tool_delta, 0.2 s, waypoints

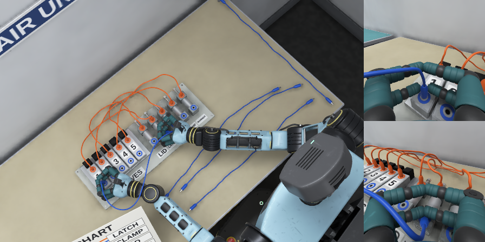R -164 1619 535, -91 29 30, 32 1 95, 0, tips 19 -3 108, 19 6 109, -19 5 105, -19 -5 104. L -378 1616 340, -95 17 27, 27 0 96, 0, tips 19 5 111, 19 -7 112, -19 -13 109, -19 12 109. Base. Camera 1703, -4 94 33, 100 4 0

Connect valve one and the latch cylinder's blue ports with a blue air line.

R500500500t500512489i500481480m500488489r500511490 L491500503500500500500t500489489i500517483m500516488r500484488 B500500500
